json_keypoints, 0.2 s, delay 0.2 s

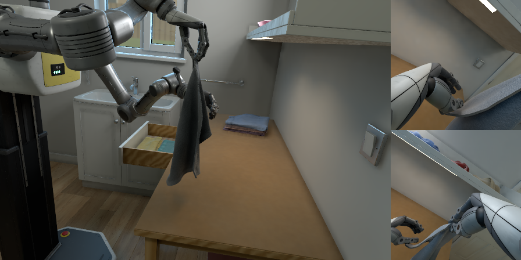R 623 -55 1308, 24 8 -97, 97 -1 24, 0, tips 17 42 135, 26 54 136, 9 54 136, -12 51 132. L 661 24 1114, 29 -88 -38, -95 -32 0, 22, tips 15 -31 134, 26 -70 137, 6 -70 136, -13 -74 132. Base. Camera 735 -912 1363, -11 94 -33, 99 14 8
{"right": {"points": [593.7, -64.2, 1424.3, 613.2, -55.0, 1305.9, 632.6, -55.2, 1310.7], "thumb": [17.0, 41.7, 135.0], "index": [26.5, 53.8, 135.7], "middle": [8.9, 54.1, 136.2], "ring": [-11.6, 50.9, 131.6]}, "left": {"points": [626.1, 129.2, 1158.7, 640.9, 17.0, 1113.6, 681.2, 30.4, 1113.4], "thumb": [15.4, -31.4, 134.1], "index": [25.6, -70.4, 136.8], "middle": [5.8, -69.8, 136.3], "ring": [-12.5, -73.9, 132.0]}, "base": [0.0, 0.0, 0.000]}

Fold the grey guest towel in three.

{"right": {"points": [593.5, -64.4, 1423.7, 612.5, -55.0, 1305.1, 632.1, -55.1, 1310.0], "thumb": [21.9, 77.1, 117.8], "index": [19.1, 33.1, 125.7], "middle": [5.3, 42.7, 129.2]}, "left": {"points": [624.8, 130.5, 1162.9, 628.8, 14.6, 1117.9, 691.0, 35.3, 1117.8], "thumb": [13.6, -19.3, 134.4], "index": [24.8, -81.1, 135.5], "middle": [6.9, -81.7, 135.4], "ring": [-11.3, -82.2, 131.5]}, "base": [0.1, 0.1, 0.000]}
